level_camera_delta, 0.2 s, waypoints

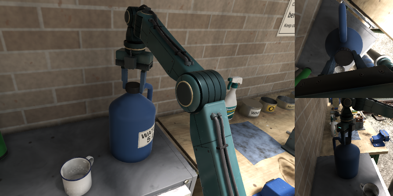R -27 277 590, 0 100 0, 95 0 -30, 51. Camera 548, 3 47 88, 100 -7 0

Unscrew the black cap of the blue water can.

R498517503500496500490
